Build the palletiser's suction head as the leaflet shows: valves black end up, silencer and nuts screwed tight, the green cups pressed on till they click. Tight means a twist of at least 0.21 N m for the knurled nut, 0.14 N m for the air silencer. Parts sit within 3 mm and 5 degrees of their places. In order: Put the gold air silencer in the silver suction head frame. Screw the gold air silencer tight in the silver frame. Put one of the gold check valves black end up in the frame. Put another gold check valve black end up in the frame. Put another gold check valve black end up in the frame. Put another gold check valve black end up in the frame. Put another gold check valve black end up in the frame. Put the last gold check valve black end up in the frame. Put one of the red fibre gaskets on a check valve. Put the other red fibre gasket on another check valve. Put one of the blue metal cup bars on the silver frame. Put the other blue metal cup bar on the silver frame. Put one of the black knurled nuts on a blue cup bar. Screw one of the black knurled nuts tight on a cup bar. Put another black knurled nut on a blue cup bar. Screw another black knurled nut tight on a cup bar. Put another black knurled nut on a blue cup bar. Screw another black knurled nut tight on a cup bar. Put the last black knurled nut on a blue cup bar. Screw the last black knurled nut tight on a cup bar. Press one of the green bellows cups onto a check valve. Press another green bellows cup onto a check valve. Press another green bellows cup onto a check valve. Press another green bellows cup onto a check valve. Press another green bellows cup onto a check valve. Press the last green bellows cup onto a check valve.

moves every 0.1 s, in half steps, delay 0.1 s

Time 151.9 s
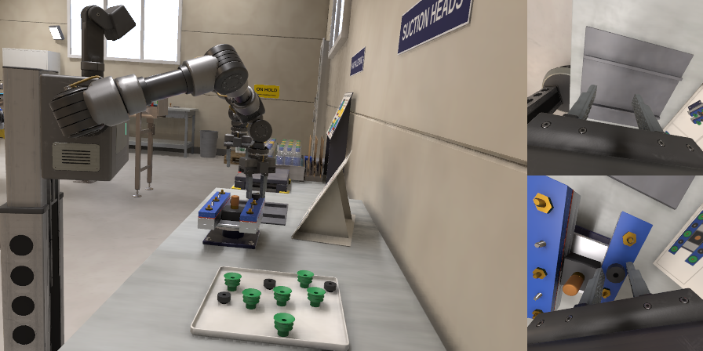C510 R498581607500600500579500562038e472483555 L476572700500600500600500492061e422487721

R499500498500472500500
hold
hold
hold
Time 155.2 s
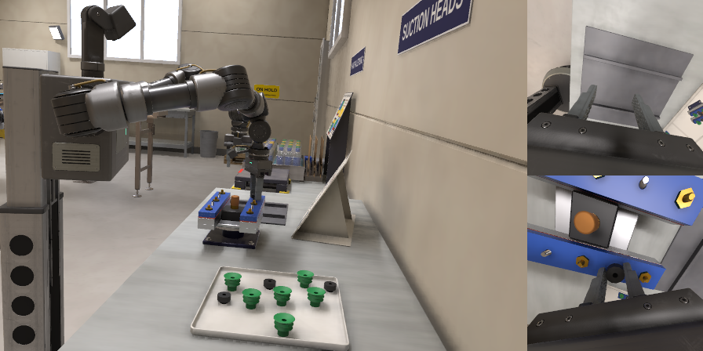C510 R497581606500600500460500592038e477496551 L476572699500600500600500492061e422487721

hold
hold
hold
hold
R499500498
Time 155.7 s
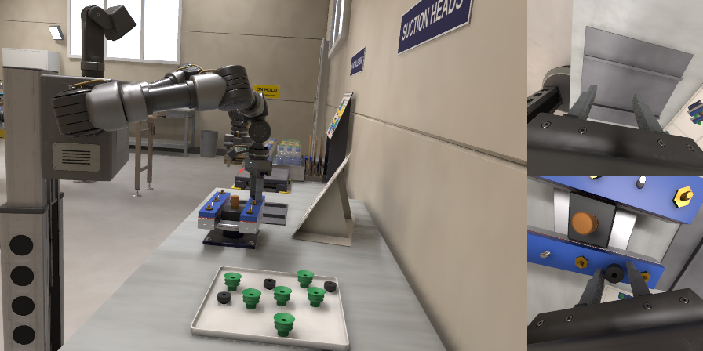C510 R497582607500600500460500592039e477496551 L476572700500600500600500492061e422487721

hold
hold
R499498498
hold
hold
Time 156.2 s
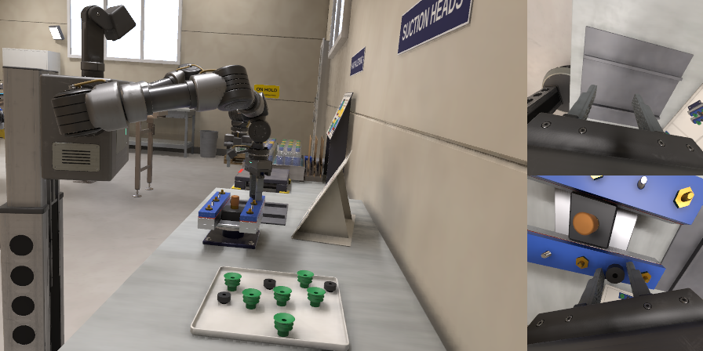C510 R497581606500600500460500592039e478496551 L476572700500600500600500492061e422487721

R500500500500450500500
R500500500500400500500
R500500500500376500500e489470506
R500500500502374499500
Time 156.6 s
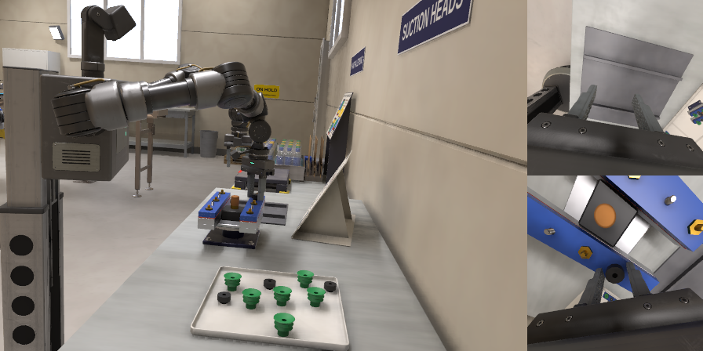C510 R497582606500600500417500556039e476492551 L476572700500600500600500492061e422487721

R500498500500374500500
R500498500500374500500e485468512
R500500500500376500500
R499500498500374500500
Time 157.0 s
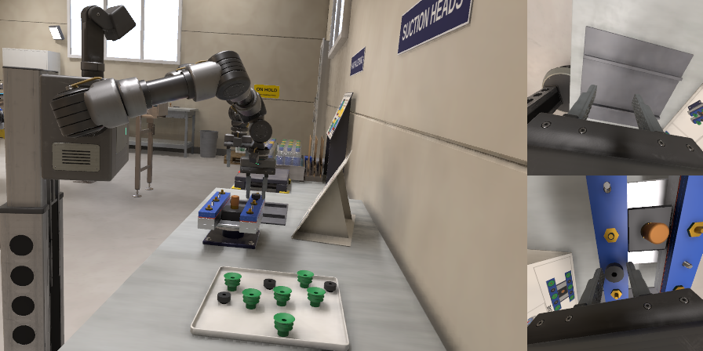C510 R497582606499600500404499471039e474486554 L476572700500600500600500492061e422487721

R499500498500374500500e492484507
R501498497500376500500e498494501
R500500500500376500500e500500500
R500500500500374500500e500502500
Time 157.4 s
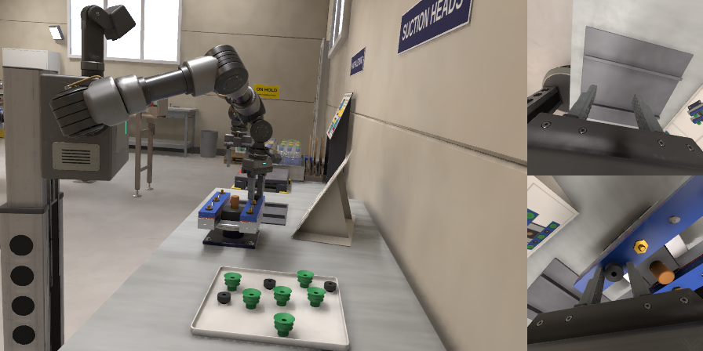C510 R497581606499600499463499407039e473484555 L476572699500600500600500492061e422486721

R500500500500374500500
R500498500502376499500e499496498
R500498500502374499500e502502495
R499500498500374500500e503504497
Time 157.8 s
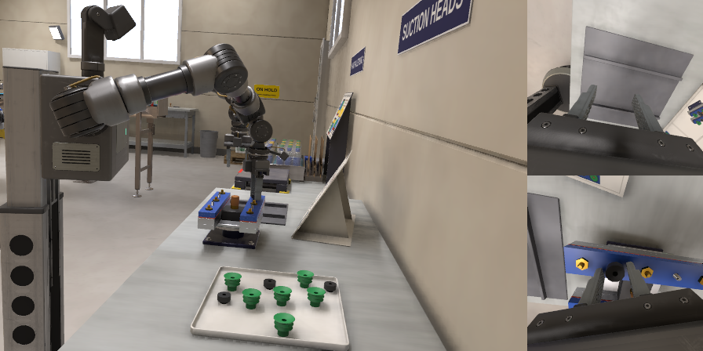C510 R497581606500600500550500414039e472484554 L476572700500600500600500492061e422487721

R501502497500374500500e502502499
R500500500500376500500e500498500
R500500500500376500500e499498498
R500498500500374500500e501500496
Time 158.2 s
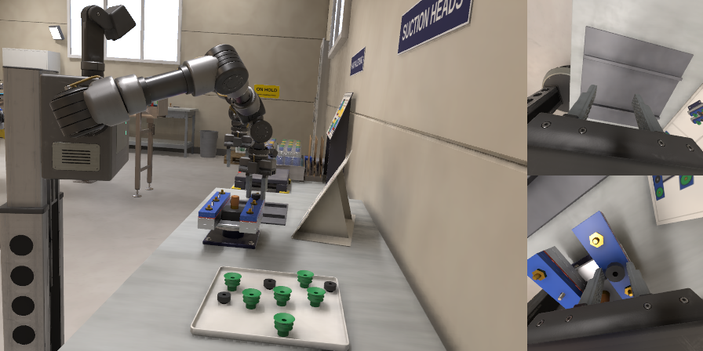C510 R498581606500600500599500485039e472484555 L476572700500600500600500492061e422487721

R500500500500374500500e501500496
R500500500500380500500e498496501
R500500500500408500500
R498500501500440500461e503504497
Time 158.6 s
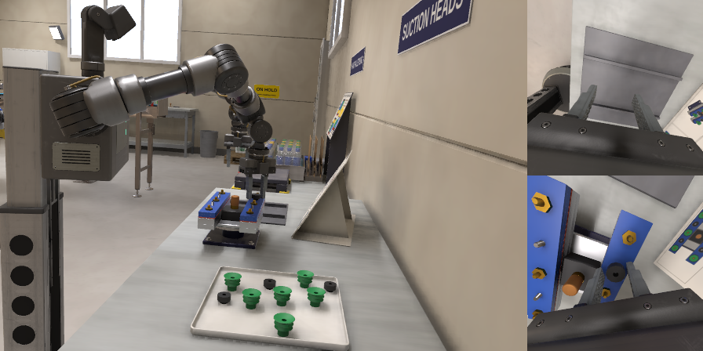C510 R498581606500600500579500562039e472483555 L476572699500600500600500492061e422487721

R498500501500472500500
R500500500500490500500
hold
hold
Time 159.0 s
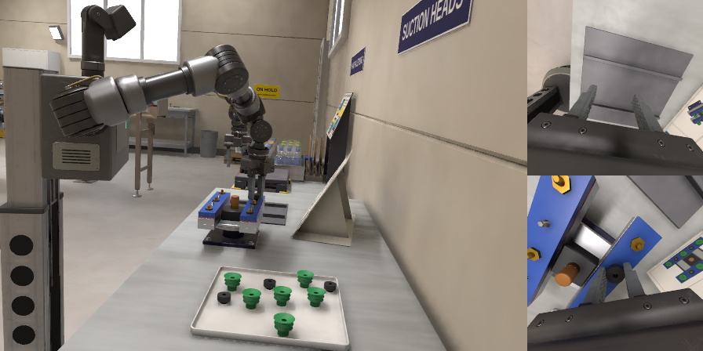C510 R497581607500600500570500571029e473484554 L476572700500600500600500492061e422487721

hold
R499500496500510500500
R499500498500550500500
R499500496500596500500
R499500496500622500500
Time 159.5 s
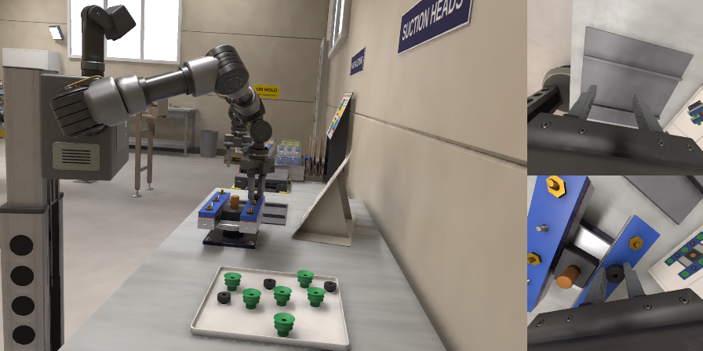C510 R498581607501600500584499554029e474486553 L476572700500600500600500492061e422487721

R499500496500626500500
R499500496500626500500
R499500496500628500500
R496500495500628500500e505516496
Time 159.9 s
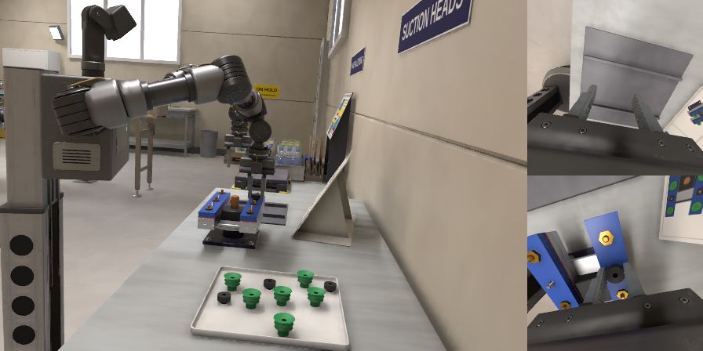C510 R498582607501600500595499468029e477493552 L476573700500600500600500492061e422486721

R496500495500628500500e499498498
R494500496500626500500
R495500498501626502500e502504499
R495500498501628502500e500500500
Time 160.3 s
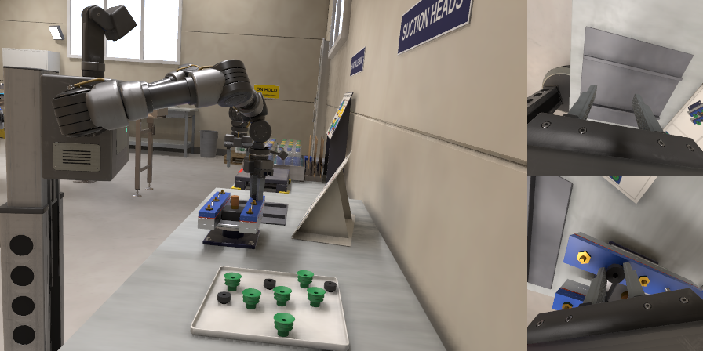C510 R498582606501600500534500406029e477493551 L476573700500600500600500492061e422487721

R495500498501626502500e500498500
R493500498501626502500e501502497
R494500500501626502500e499498498
R494500500501626502500e500500500
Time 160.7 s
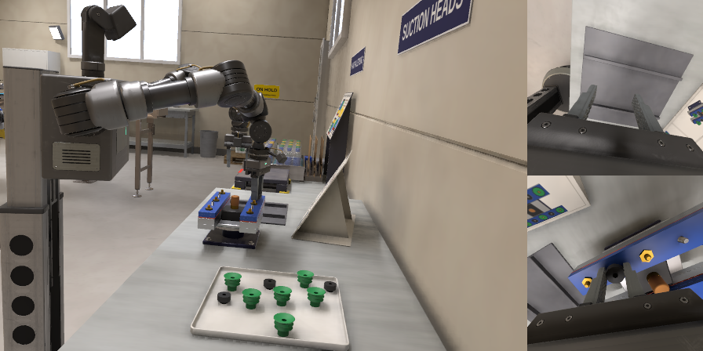C510 R498582606500600499448500415029e477493552 L476573700500600500600500492061e422487721

R494500500500626500500e501502497
R496500501500628500500e501500496
R496500501502628499500e502502495
R496500501502626499500e503504497
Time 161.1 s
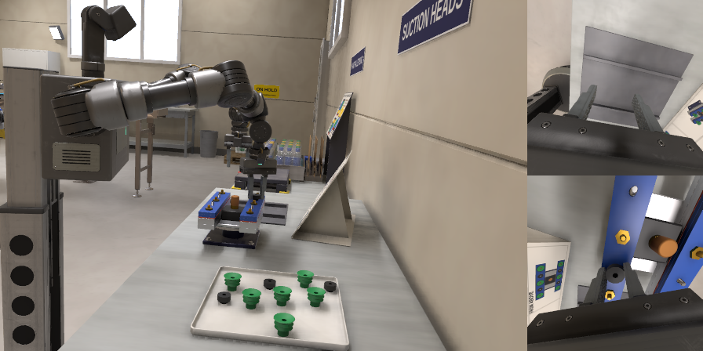C510 R498582606500600500401500489029e477493551 L476572699500600500600500492061e422487721

R496500501500624500500e501500496
R499500503500626500500e499498498
R499500503500620500500e501502496
R498500501500592500500
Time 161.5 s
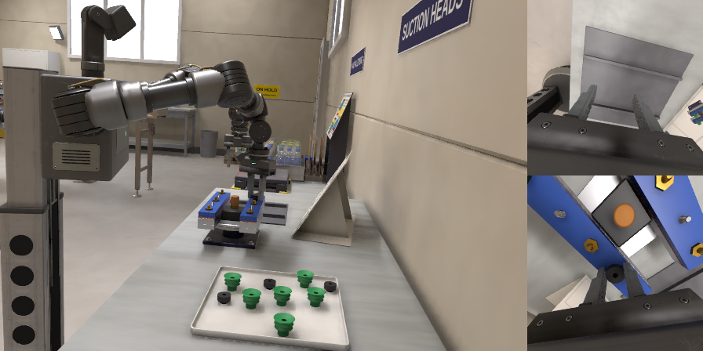C510 R497582606500600500429500570029e477494551 L476572699500600500600500492061e422487721

R500500500500560500510
R500500500500530500509
hold
hold
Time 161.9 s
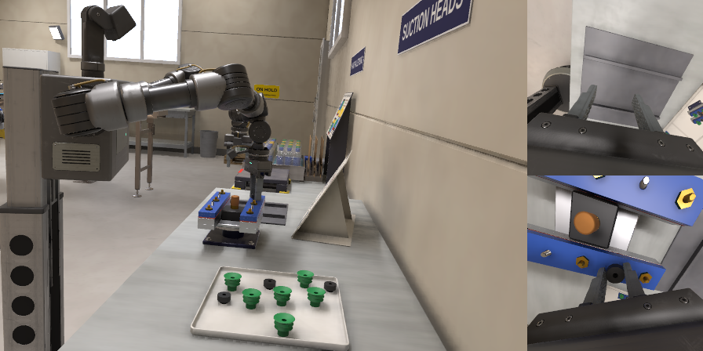C510 R497582606500600500460500592038e477495551 L476572700500600500600500492061e422487721

R500500500500492500500
R500500500500450500500e494482502
R500500500500404500500
R500498500500380500500
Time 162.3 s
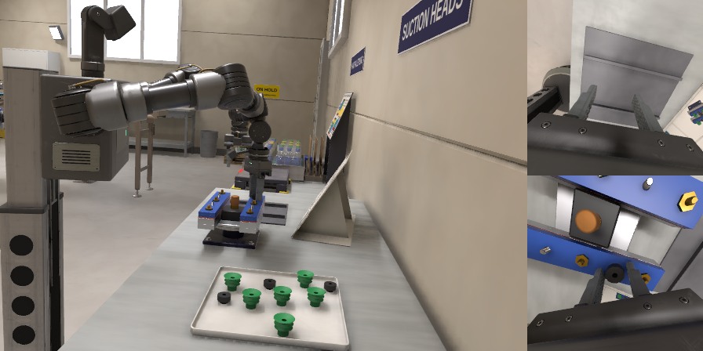C510 R498582606500600500440500580038e476492552 L476572700500600500600500492061e422487721

R499498498500374500500
R499498498502376499500e486466509
R499500498500376500500
R500500500500376500500
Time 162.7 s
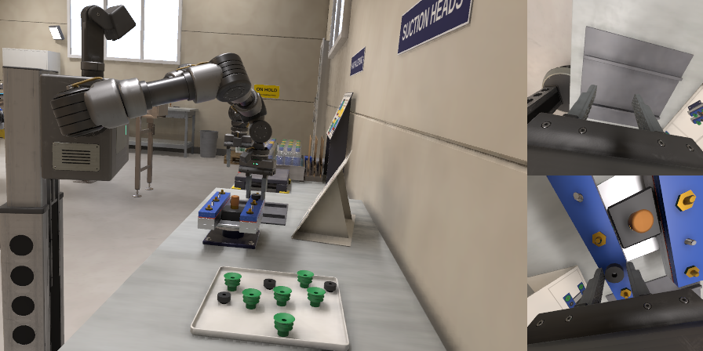C510 R498582606500600500400500503038e474486553 L476572700500600500600500492061e422487721

R500500500500374500500e492484507
R500500500500374500500e497494499
R500498500500376500500e499498498
R500500500500376500500e500502500
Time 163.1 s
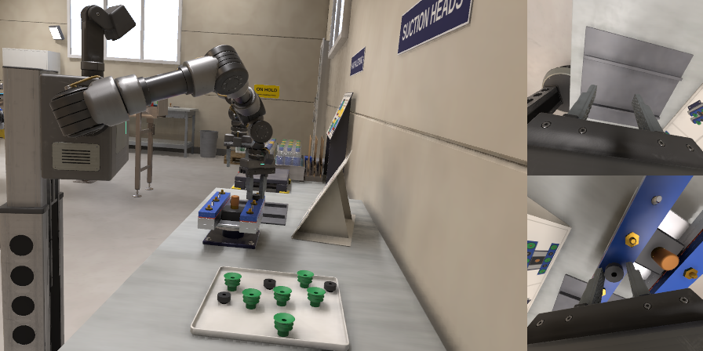C510 R497582606499600500435499424038e473484555 L476572700500600500600500492061e422487721

R502498499500374500500e500500500
R500500500500374500500e498498501
R500500500500374500500e499498498
R499500498500374500500e501502497
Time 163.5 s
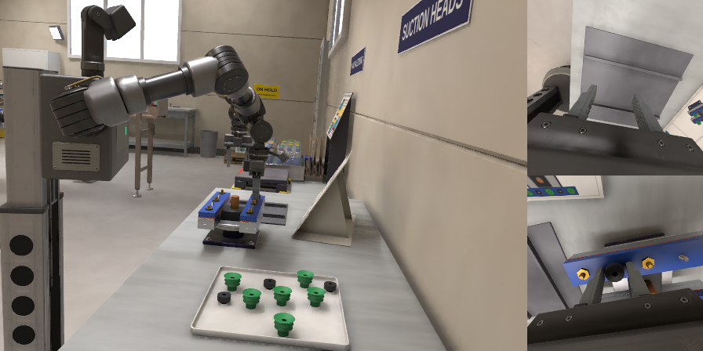C510 R498582606500600499519499402038e472484555 L476572700500600500600500492061e422487721

R499500498502374499500e501498497
R500500500502374499500e500498500
R500498500500374500500e500500500
R500500500500376500500e502504499
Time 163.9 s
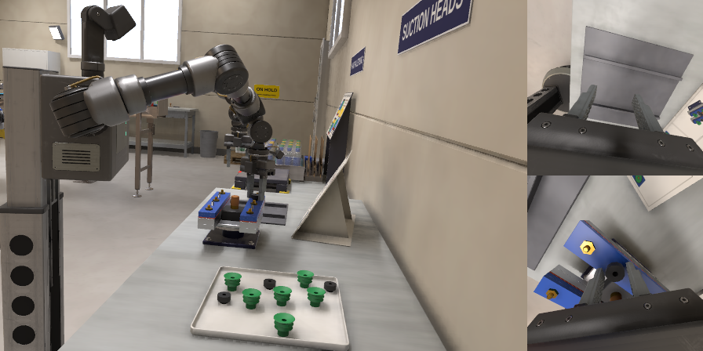C510 R498582606500600500589500454038e472484555 L476572699500600500600500492061e422487721

R500500500500376500500e500498500
R500500500500374500500e499496498
R500500500500380500500e499500498
R500500500500408500500
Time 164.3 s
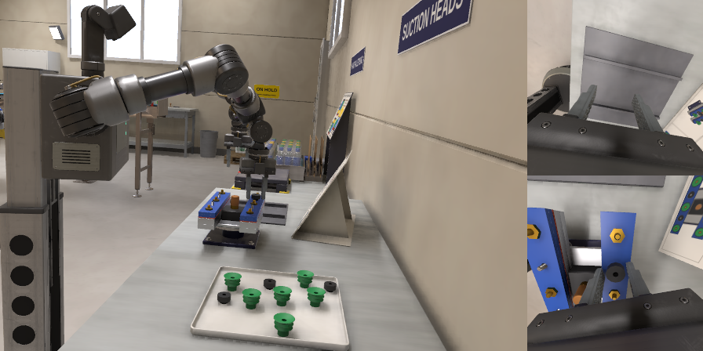C510 R498582606500600500592500540038e472484555 L476572700500600500600500492061e422487721

R500500500500442500462e501502497
R497498499500470500500
R499500498
hold
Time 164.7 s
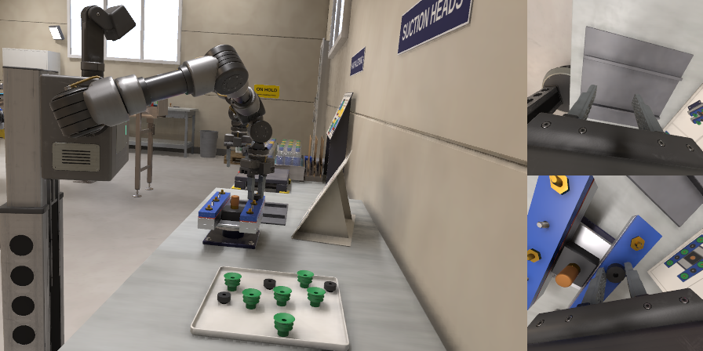C510 R498582607500600500570500571029e473484554 L476572700500600500600500492061e422487721

hold
hold
R499500498500552500500
R499500498500602500500
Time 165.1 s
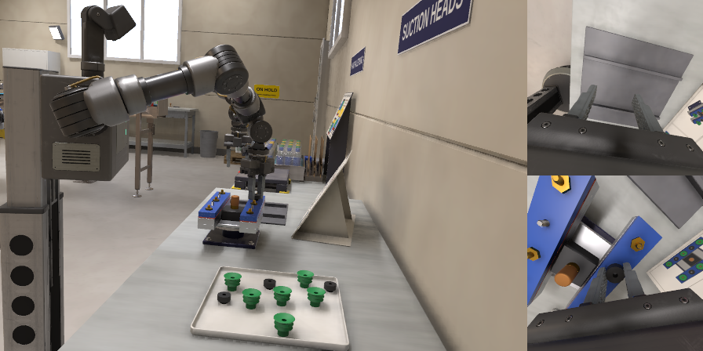C510 R498582607500600500578500562028e473485554 L476572700500600500600500492061e422487721

R499500498500624500500
R499500496500626500500
R499500496500626500500
R497500497500626500500
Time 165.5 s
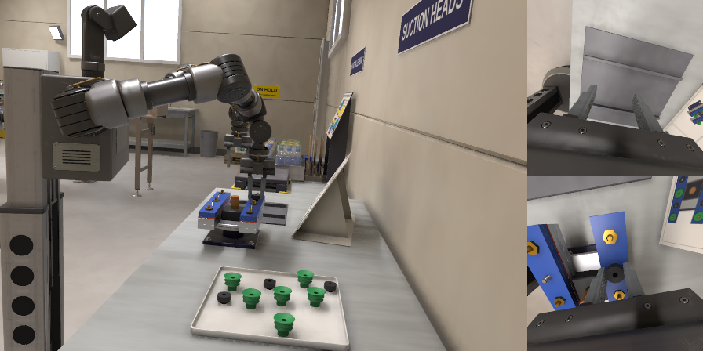C510 R498582607501600500598499479028e476491552 L476573700500600500600500492061e422487721

R497500497500626500500e505514496
R497500497500628500500e500500500
R497500497500628500500e501502497
R495500498500626500500e501504497
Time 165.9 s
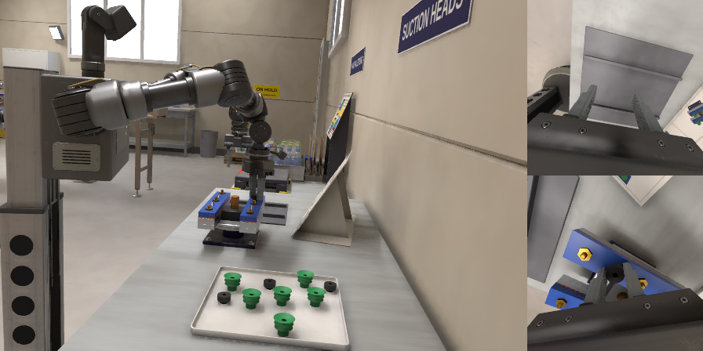C510 R498582606500600499544499410028e477493552 L476572700500600500600500492061e422487721

R495500498500626500500e501502497
R495500498500628500500e501502497
R495500498501626502500e500498500
R496500499501626502500e499498498
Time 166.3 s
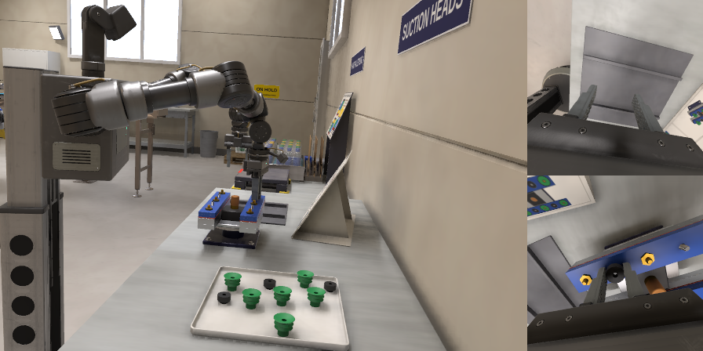C510 R498582606500600499457499410028e477493552 L476572700500600500600500492061e422487721

R496500499500626500500e501502497
R496500499500626500500e501502497
R496500499502628499500e501498497
R496500501502626499500e502504495
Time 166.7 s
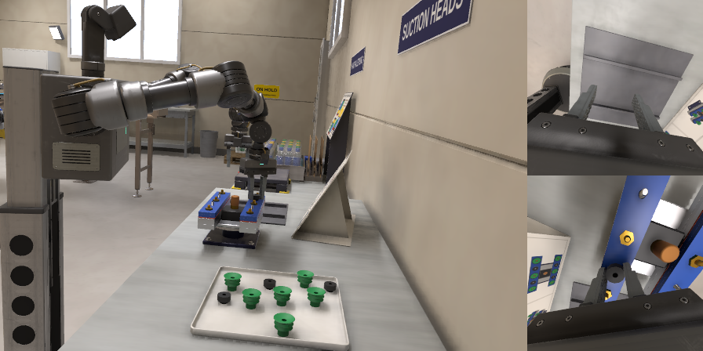C510 R498582606500600500403500477028e477493552 L476572700500600500600500492061e422487721

R496500501502626499500e501502497
R498500501502626499500e501500497
R498500501500628500500e501502497
R498500501500622500500e503508497
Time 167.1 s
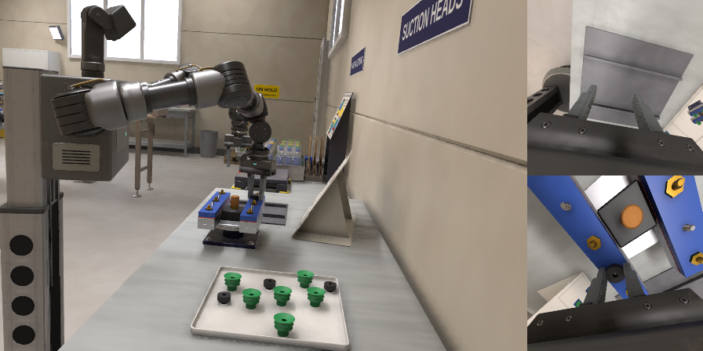C510 R498582606500600500421500562028e477494551 L476572700500600500600500492061e422487721

R498500501500594500500e501502497
R498500501500558500510
R500500500500528500500
hold
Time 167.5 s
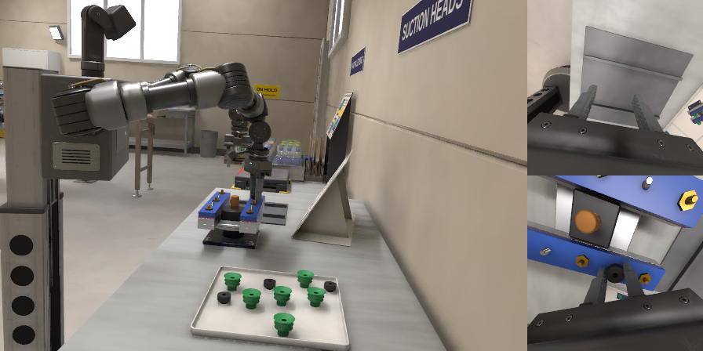C510 R498582606500600500459500591028e477495551 L476572700500600500600500492061e422486721

R500500500500502500500
hold
hold
hold
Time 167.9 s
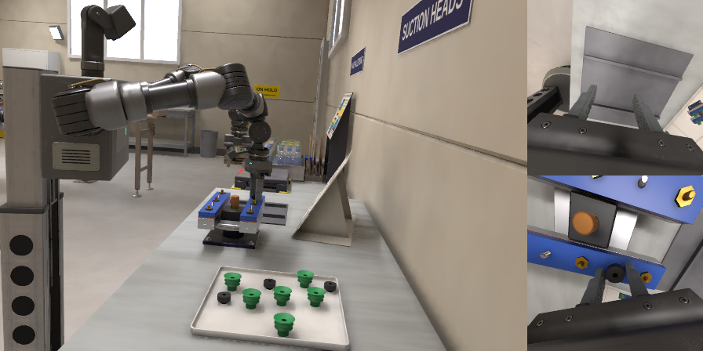C510 R498582606500600500460500592038e477495551 L476572700500600500600500492061e422487721

hold
R498500501500492500500
R498500501500452500500
R500500500502408499500e492476503
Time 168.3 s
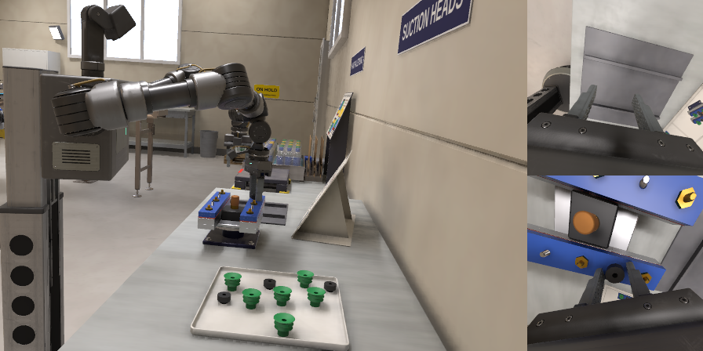C510 R497582606500600500448500586038e477494551 L476572700500600500600500492061e422486721

R499498498500386500500
R499498498500380500500
R500498500500382500500e485468512
R502500499500380500500
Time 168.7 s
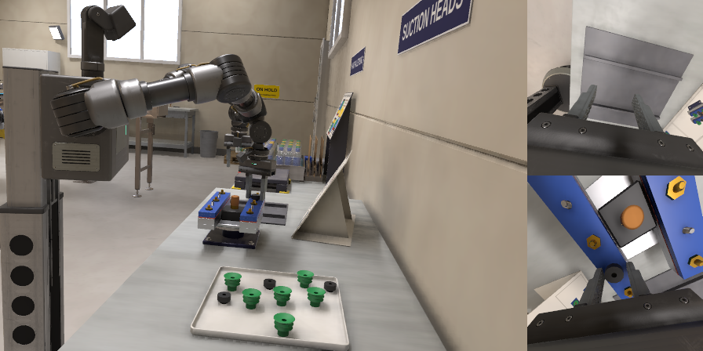C510 R497582606499600500402499519038e475488553 L476572700500600500600500492061e422487721

R499500498500382500500
R499500498500380500500e493486505
R499498498500382500500e498496501
R502498499500382500500e500500500
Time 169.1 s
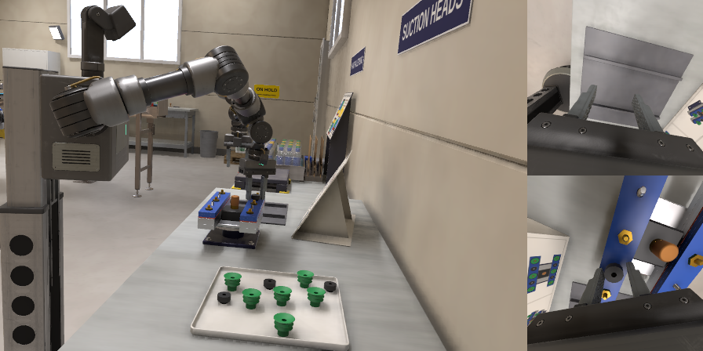C510 R497582606499600499421499438038e473485555 L476572700500600500600500492061e422487721

R500500500500382500500
R500500500502380499500e500498500
R500500500502380499500e503504497
R500500500500380500500e503506497
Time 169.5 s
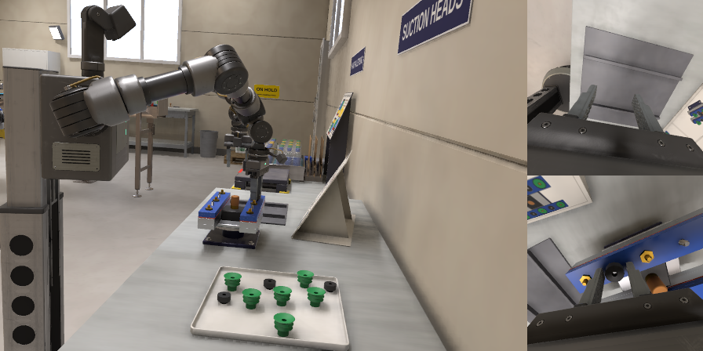C510 R497582606500600500495500400038e473484554 L476572700500600500600500492061e422487721

R500500500499380498500
R500500500500380500500e498498501
R500498500500382500500e502504495
R499500498500380500500e504506494
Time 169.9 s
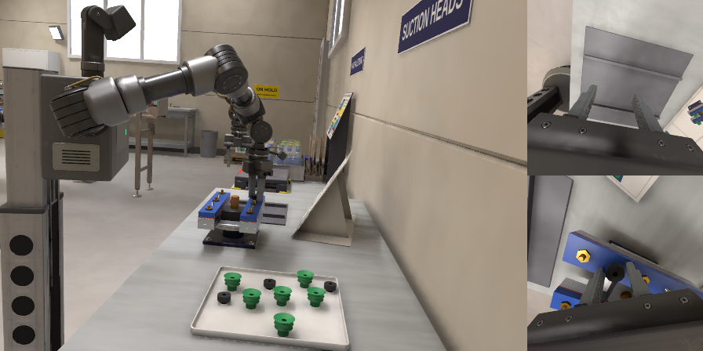C510 R497582606500600500572500430038e473484555 L476572700500600500600500492061e422487721

R499500498500378500500e500498500
R499500498500382500500e500496500
R500500500500382500500e499498498
R500500500500380500500e499498498
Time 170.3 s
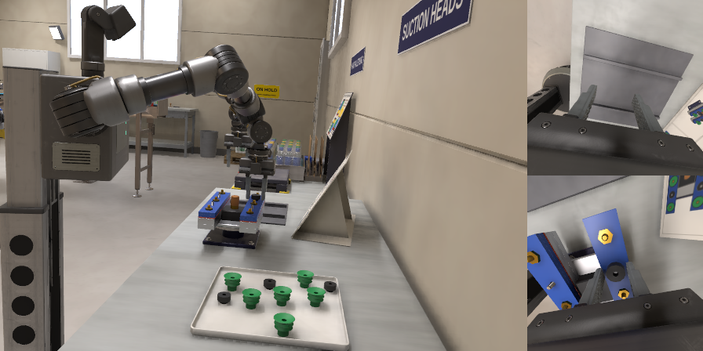C510 R497582606500600500600500509038e473484554 L476572700500600500600500492061e422487721

R500500500500380500500e499498498
R500498500500386500500e501500497
R500500500500412500500
R500500500500442500462
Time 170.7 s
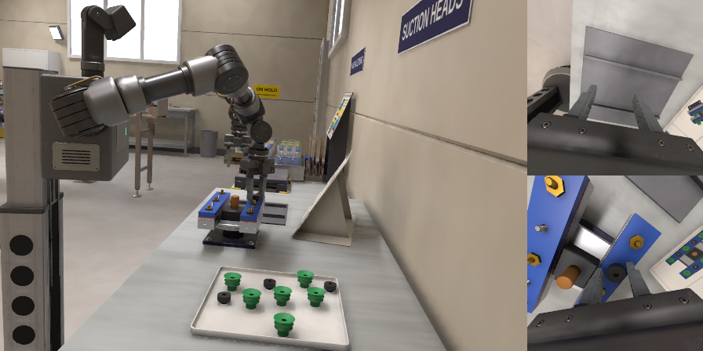C510 R498582606500600500565500576038e472484554 L476572700500600500600500492061e422487721

R500500500500470500500
hold
hold
hold
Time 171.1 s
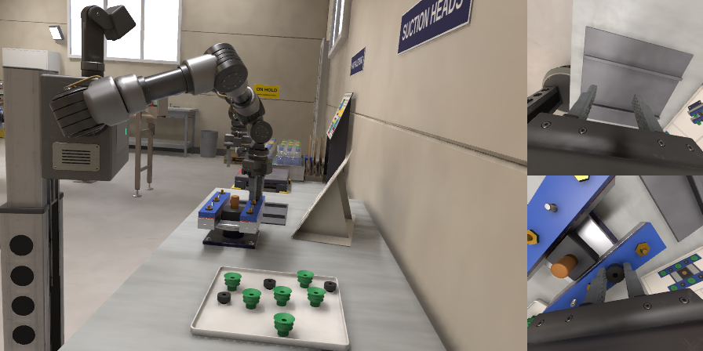C510 R498582606500600500554500584028e472483555 L476572700500600500600500492061e422487721

hold
R499500498500508500500
R499500498500550500500
R499500498500594500500
R499500498500618500500
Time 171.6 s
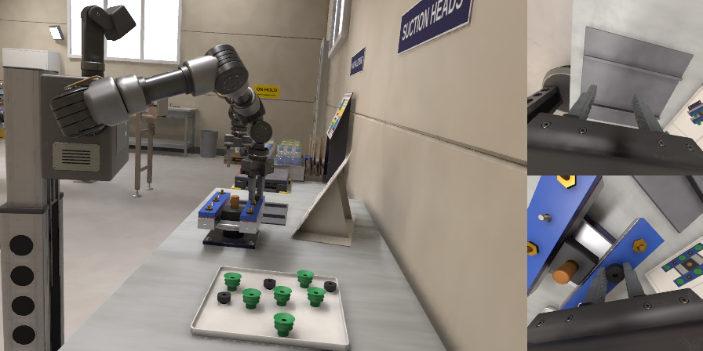C510 R498582606501600500579500562028e473485554 L476572700500600500600500492061e422487721

R499500498500622500500
R499500498500622500500
R497500497500622500500
R497500497500622500500
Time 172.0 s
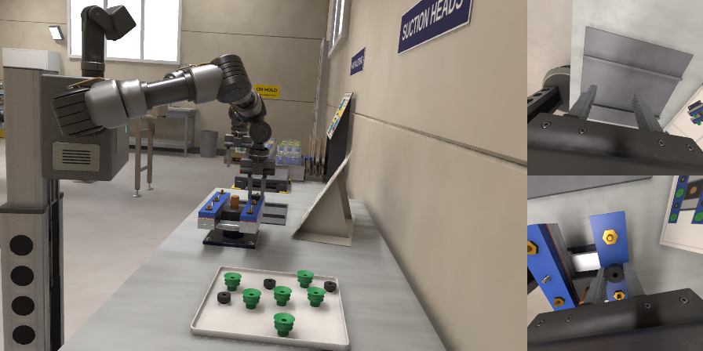C510 R498582607501600499598499480028e476491552 L476572700500600500600500492061e422487721

R497500497500622500500e506516494
R497500497500622500500e502506495
R497500497500622500500e501502497
R497500497500622500500e499498498
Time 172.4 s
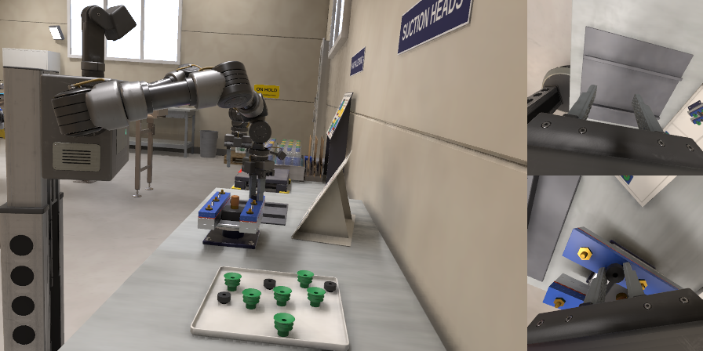C510 R498582606500600499548499412028e477494552 L476572700500600500600500492061e422487721

R495500498500622500500e498494501
R495500498500622500500e500500500
R496500499501622502500e500500500
R496500499501622502500e501502497
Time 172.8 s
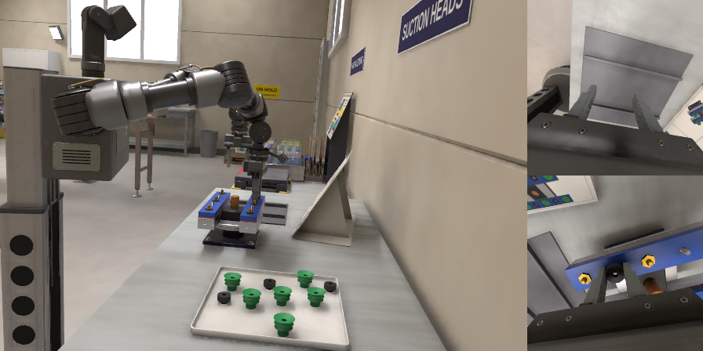C510 R498582606500600499463499407028e477493552 L476573700500600500600500492061e422487721

R496500499500620500500e501504497
R496500499500622500500e500500500
R496500499500622500500e499498498
R496500499502622499500e502502495
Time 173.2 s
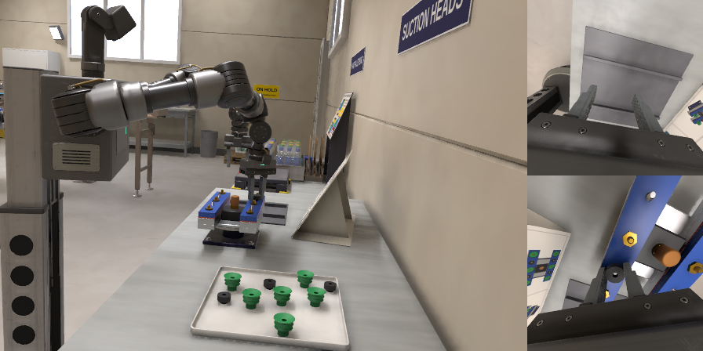C510 R498582606500600499405500468028e477493552 L476572700500600500600500492061e422487721

R496500501502622499500e502502495
R498500501500622500500e501500496
R498500501500618500500e500500500
R498500501500592500500
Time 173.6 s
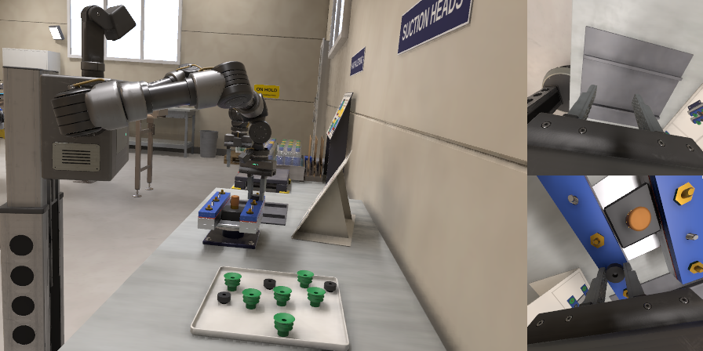C510 R498582606500600500413500550028e477494551 L476572699500600500600500492061e422487721

R498500501501562502500
R498500501501532502500
hold
hold
